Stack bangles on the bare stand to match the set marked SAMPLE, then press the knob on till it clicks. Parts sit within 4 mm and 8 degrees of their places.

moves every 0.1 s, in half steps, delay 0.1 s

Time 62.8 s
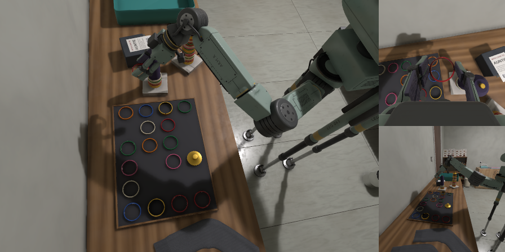C565 R472647377435576496502507600059e574633321

R532460581503522501500
R529482575502510499500
R520502551
R510514526
R503516510
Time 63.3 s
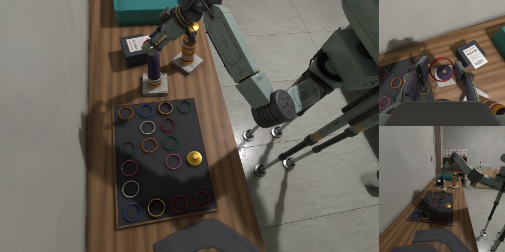C565 R480640395435576506515506599059e572629326

R499510503
R500504500500502500500
hold
hold
hold
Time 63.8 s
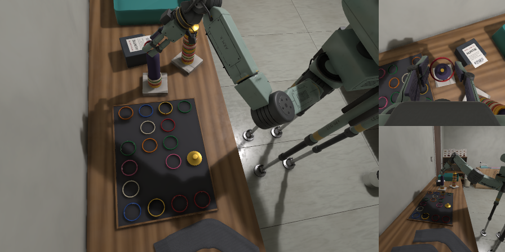C565 R480642396435576506516505599059e572630326

R500518500
R500538500
R499548498501500502500
R502554499
R502562499
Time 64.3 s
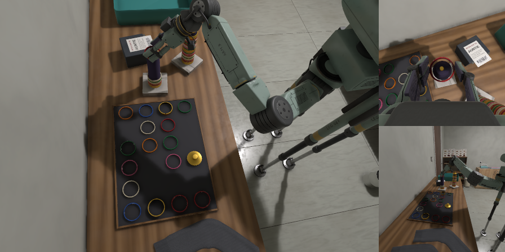C565 R480651396434575507516505599059e572633324

R500572500e496538486
R498578501e496544486
R500580500
R500576500
R500568500
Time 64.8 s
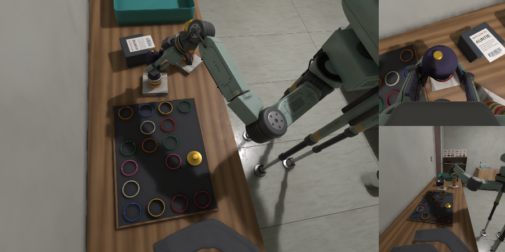C565 R480671396434575507516505599059e571643320

R500548500
R502530499
R502516499
R500508500500500500509
hold
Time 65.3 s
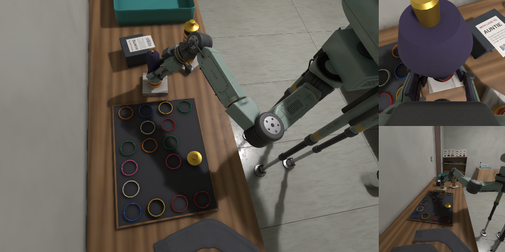C565 R480681395434575507516505599059e571649318

hold
hold
hold
hold
R521496497
R543490491
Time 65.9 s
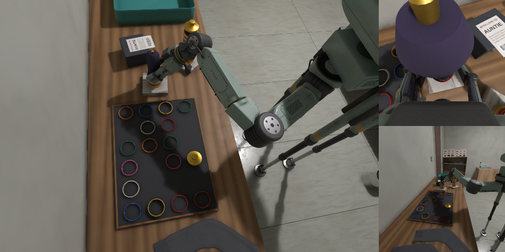C565 R480681396434575507516505599068e571649318

R559486482e532496468
R563488469499498498500e540500461
R555498439499488498500
R541506412499480498500
R528510401497472499500
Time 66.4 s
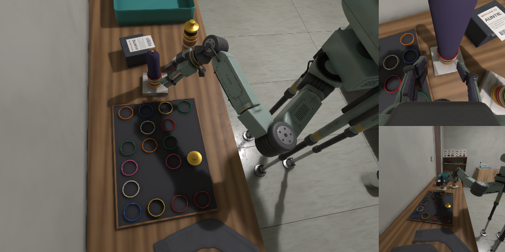C565 R494679387434575504512506599068e581648309

R518512399497466499500
R517514398496464498500e540502473
R517514398498462497500
R517514400499464498500
R517514400496464498500
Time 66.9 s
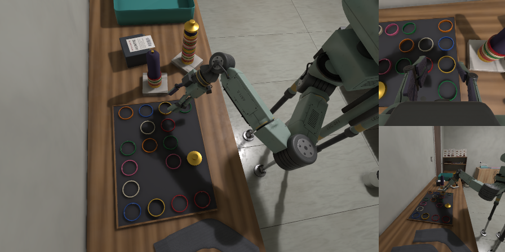C565 R500682359437576482481507598068e594648299

R517514400496464498500e529500486
R516514399496464498500e527502487
R516514396498462497500e527502487
R517512400499466498500e526498490
R516510408497474499500e530502488
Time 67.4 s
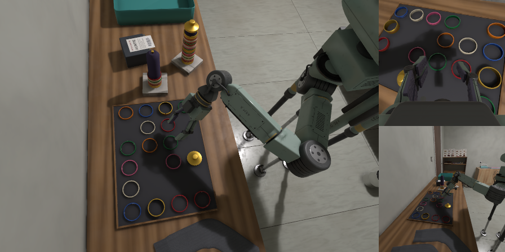C565 R504686331449576461449510586068e603648295

R514506420497482499500e530506488
R509504444
R506502466500496500500
R504500484
R502500492
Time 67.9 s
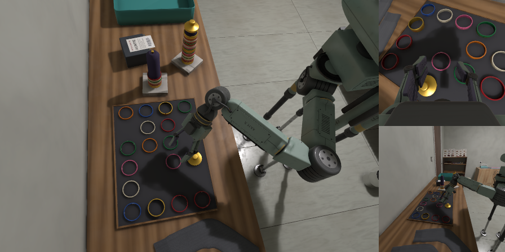C565 R507688313455576453437511577068e610649292

R500500496
hold
hold
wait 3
R501500502
hold
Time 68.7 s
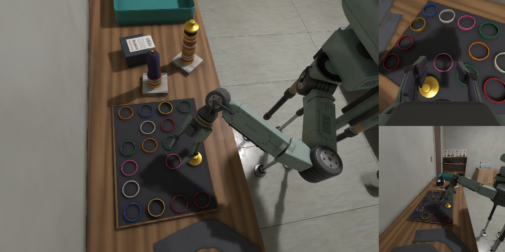C565 R507688311455576453437511577068e611649291

hold
hold
R492508493
R482518485
R476532482
R477538481
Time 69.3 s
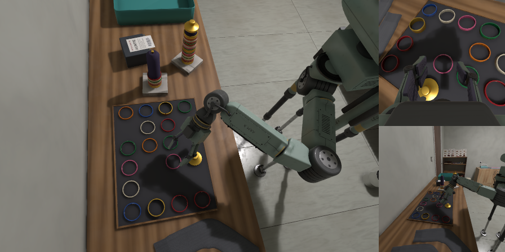C565 R506690310456576453437511577068e610650291

R486536487
R495526496
R500516500
R500510500
hold
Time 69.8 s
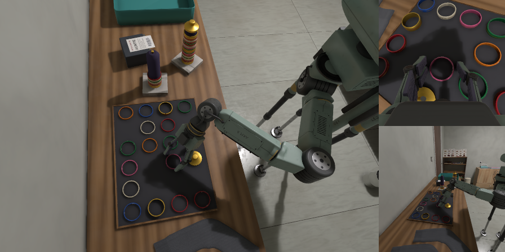C565 R502698307455576453437511577068e608653291

hold
R500500500500500500489
hold
hold
hold
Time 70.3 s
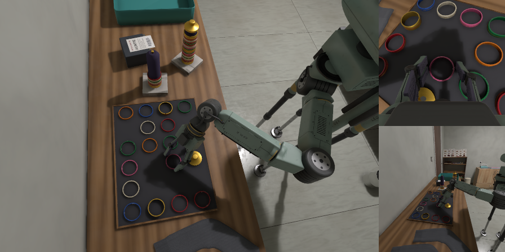C565 R502698307456576453437511577061e608654291

hold
hold
R499480503
R498456508500502500500e495484503
R493432527500504500500e484474509
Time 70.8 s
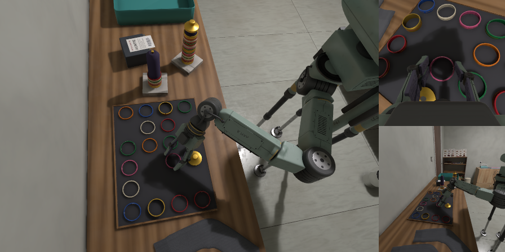C565 R502695308455576453437511577058e608653292

R488422551500508500500
R482424568500516500500
R477430580501526502500
R477440585501530502500
R476442590503530501500e469484518
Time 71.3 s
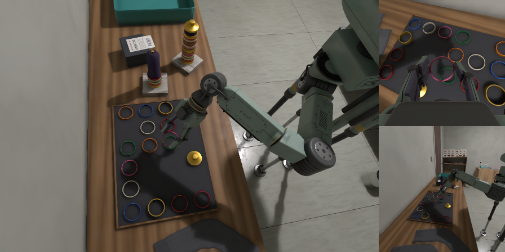C565 R498676324448576461450510586058e603644295

R477444592503530501500e466482522
R476444590501532502500e467480523
R475446588502530503500
R476446590504530502500
R476446590503532501500
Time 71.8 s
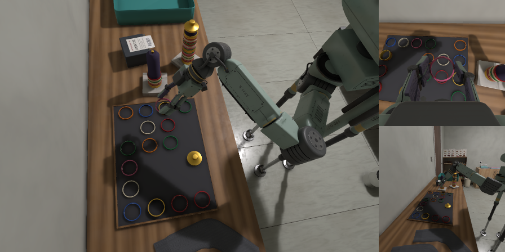C565 R492660350438576479477508597058e594638302

R476444590503532501500
R474444591503532501500
R475444593503530501500e457490538
R475448593503528501500
R473456594501524502500
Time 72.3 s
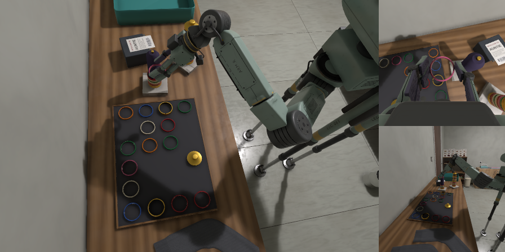C565 R485645375435576499506506600058e583633312

R476472590501516502500
R479488579
R486504552501502502500
R494514526
R496514509
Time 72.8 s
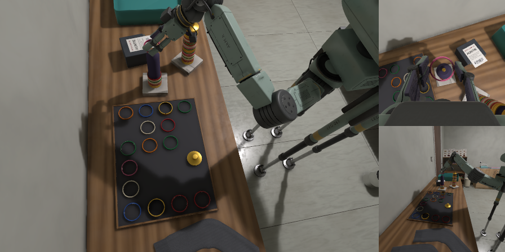C565 R480641395435576506516506599058e573628325

R499510503
hold
hold
hold
hold
R500518500
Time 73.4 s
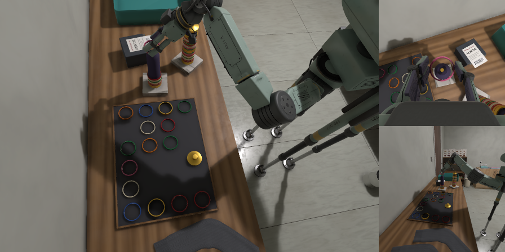C565 R480642396435576506516505599058e572629325

R500538500
R499546498
R502550499e497530488
R502560499
R499570498
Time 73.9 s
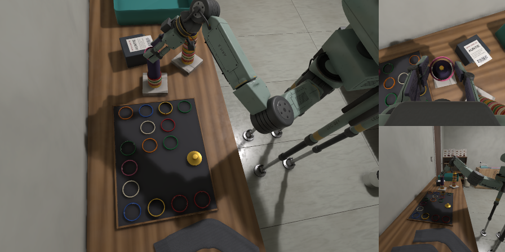C565 R480652396435575506516505599058e572634323

R500576500
R501576502
R500570500
R499564498
R500546500
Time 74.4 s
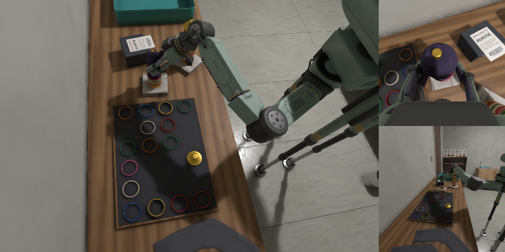C565 R480672396435575506516505599058e572643319

R502528499
R500512500
R501508502500500500510
hold
R500502500
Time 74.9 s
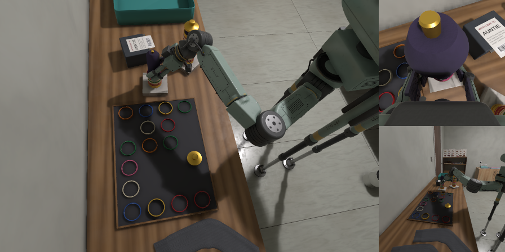C565 R480679396435575506516505599060e572647318

hold
hold
hold
R521496497e507504492
R543492494
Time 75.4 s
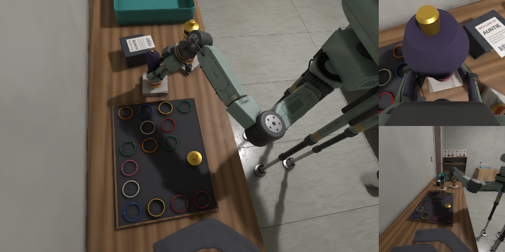C565 R481679395435575506516505599068e572647318

R560486488
R568486482500498500500
R547494461500494500500
R515504438499490498500
R485512421498482497500e524510477
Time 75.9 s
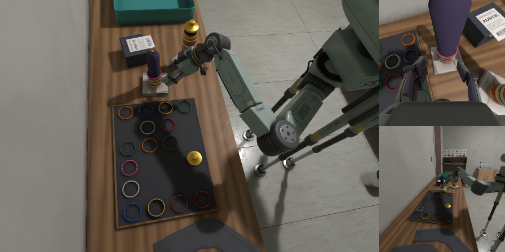C565 R495677388434575504513506599068e580645310

R466516409497476499500
R457518405497472499500
R457516405497470499500
R457518405497470499500
R455518406497470499500
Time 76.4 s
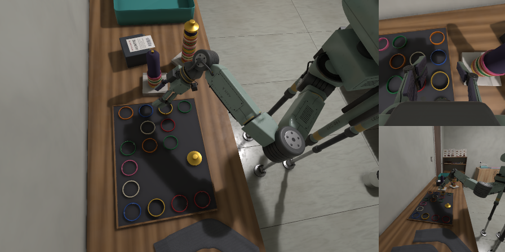C565 R484682363436576487489507599068e585647306

R455518406496472498500e491508505
R456516408496472498500e490512506
R455516406497472499500
R457514409497472499500
R461512416497478499500
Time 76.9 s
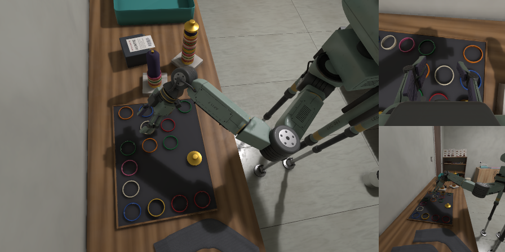C565 R472686337444577469463510592068e582649307

R467508431498488501500
R476504449498494501500
R486502471
R492500486
R496500493
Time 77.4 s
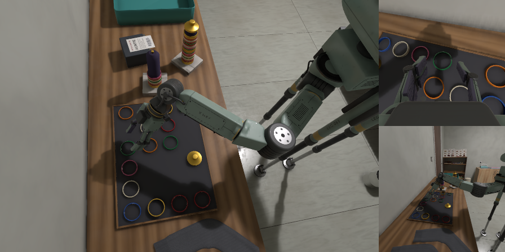C565 R465688323447577463455511589068e580650309

R498500497
hold
hold
R488508495
R478518490
R471532486
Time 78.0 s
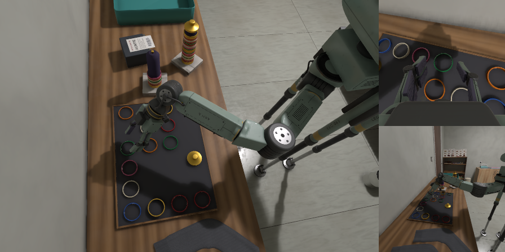C565 R463689322447576463455511589068e579650310

R473538485
R482534489
R495524499
R502516499
R502510499
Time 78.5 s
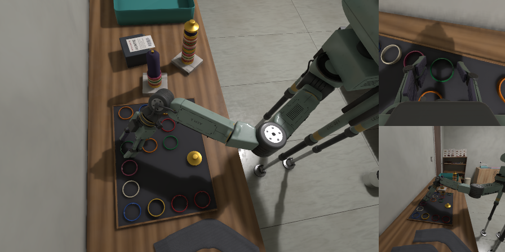C565 R458697319447576463455511589068e576655312

hold
R500502500
R500500500500500500488
hold
hold
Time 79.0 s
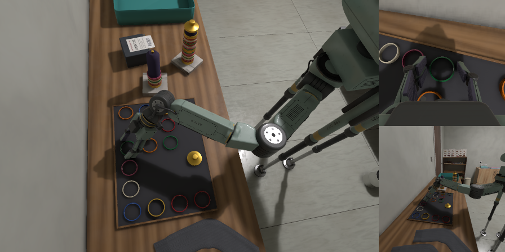C565 R458698319447576463455511589066e576655312

hold
hold
hold
R499480503501500502496
R501454509e503484501
R509428527500504500500e502468503
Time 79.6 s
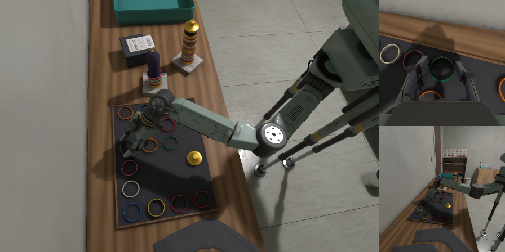C565 R458695320446576463455511589059e576654312

R515416549500508500500e500462504
R517418566500514500500
R520424579503522501500
R522434582503526501500
R522434587503526501500
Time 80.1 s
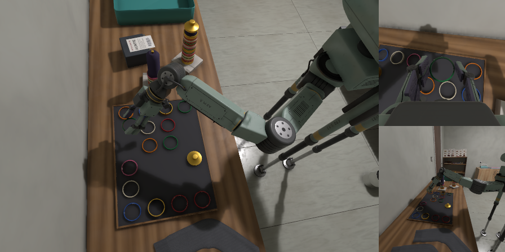C565 R463674336441576472467510594059e578645312

R522436587503526501500
R522438587503526501500
R523438588503528501500
R523438588503526501500e493480516
R523436588503526501500e490482519
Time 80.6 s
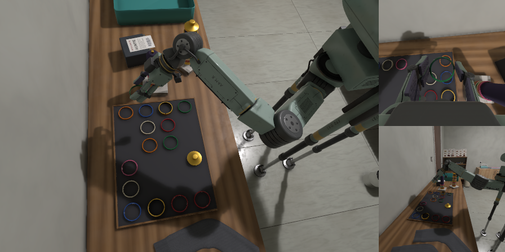C565 R470656360435576489492508599059e578637314

R524436590503526501500
R524442590503524501500
R525448592502522499500
R522464591502516499500
R521484580
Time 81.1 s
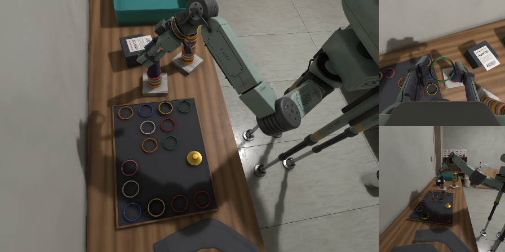C565 R477641385435576505514506599059e575630321

R514504557501502502500
R507514528
R502514508
R501510502
hold
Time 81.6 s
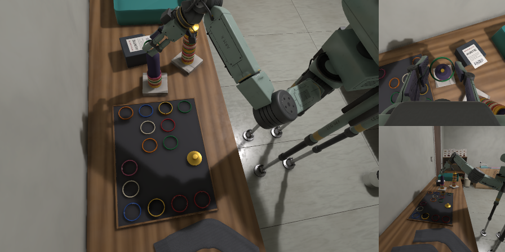C565 R480642395434575506515505599059e573628325

R500502500
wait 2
R500522500
R500544500e496526489
R500554500
R502558499
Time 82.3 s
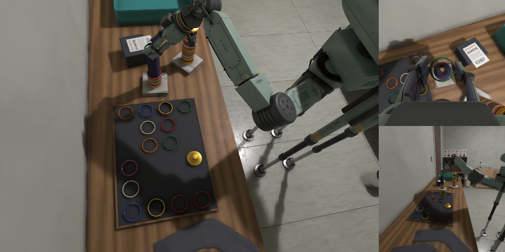C565 R480647396434575506515505599059e572631324

R502568499499500498500
R500582500
R498586501
R500580500e497542488
R502560499e498536489
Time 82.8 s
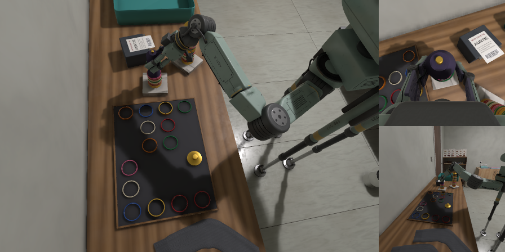C565 R480667396435576506515506599059e572640320

R500538500
R500520500
R500512500500500500510
R500506500500500500509
hold
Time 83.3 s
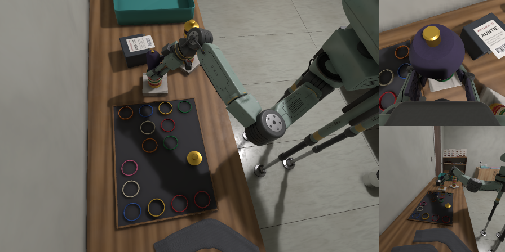C565 R480677396435576506516505599060e571646319

hold
hold
hold
R521494497
R543490491
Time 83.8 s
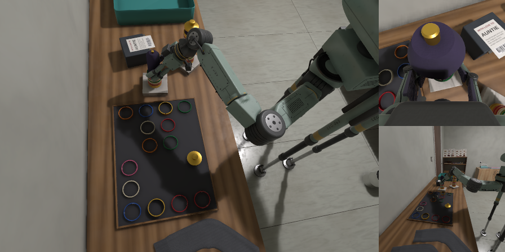C565 R481678396435576506516505599068e571646319

R558486481
R561488465
R544496436500494500500
R525506407500488500500e560516447
R511512395499482498500
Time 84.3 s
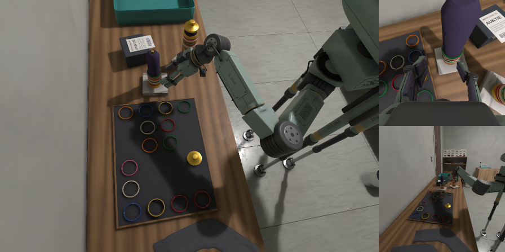C565 R494675384434575504512506599068e582644309

R504514391499476498500
R502512391497474499500
R499514390497472499500
R499514390497472499500e536508479
R499514390499472498500e535510480
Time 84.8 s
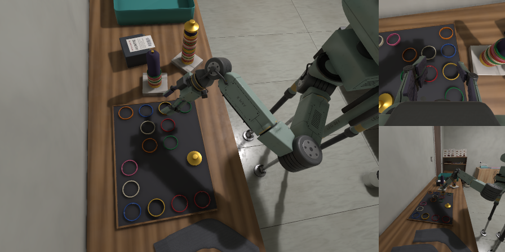C565 R494679354435575488489507599068e596647298

R500512392499472498500e530504485
R500512392497472499500e527506487
R502514391497472499500
R501514393497472499500
R501512393497472499500
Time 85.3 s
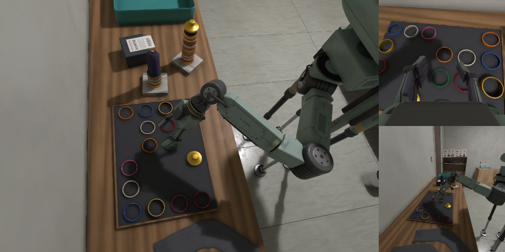C565 R494682324442576471464508593068e604649294

R500512392499472498500
R500512392499472498500e505508497
R500512392497472499500
R499514394497474499500
R499510394497476499500
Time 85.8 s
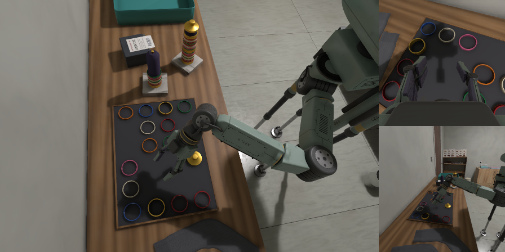C565 R493686294453576456441510580068e608650292

R501508405499482498500
R501506414499490498500
R501504437498496501500e501512497
R500502463
R500500484
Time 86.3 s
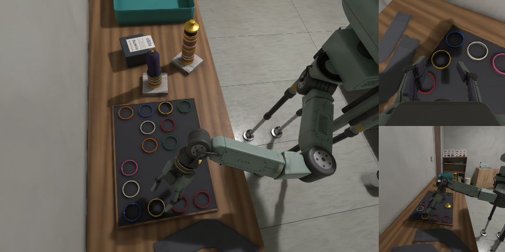C565 R493688271459576450432511573068e608651292

R499498491
R500500496
hold
hold
hold
R491508492
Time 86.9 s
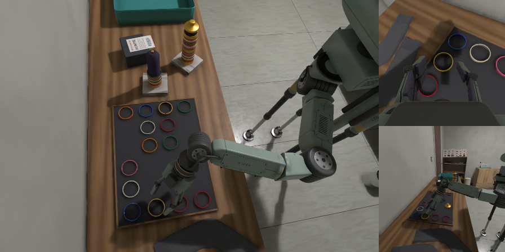C565 R493688270458576450432511573068e608652292

R481518483
R476532479
R476540479
R486536487500500500500
R496526498
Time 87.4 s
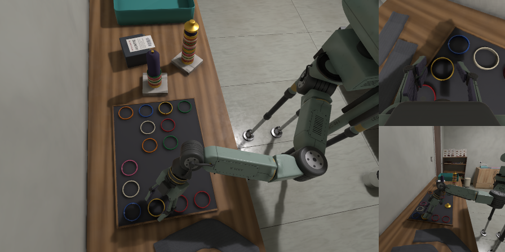C565 R488695265459576450432511573068e604655293

R500516500
R500510500
R500504500
hold
R500500500500500500489
hold
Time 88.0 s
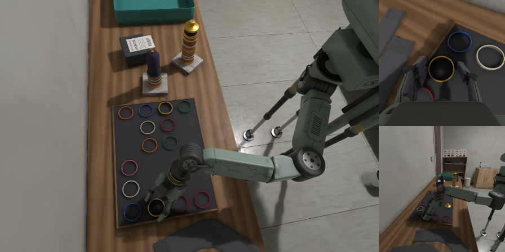C565 R488699265459576450432511573068e604657293

hold
R500502500
hold
R500502500500500500497
R500502500500500500497
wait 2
